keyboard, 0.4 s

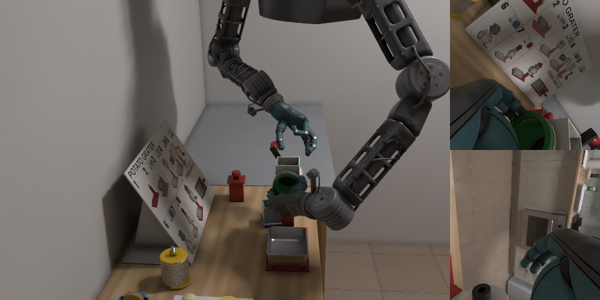R 174 513 1277, -3 58 -82, 96 25 14, 67, tips 13 7 125, 24 89 126, 6 90 125, -10 40 66. L 139 567 1149, 12 0 99, 86 -50 -11, 70, tips 15 -8 124, 21 -92 126, 3 -93 126, -12 -87 122. Base. Camera 749, -2 37 93, 100 5 0

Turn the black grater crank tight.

R> a44 f80 w4 z4 thumb 2 -3 0 L> x15
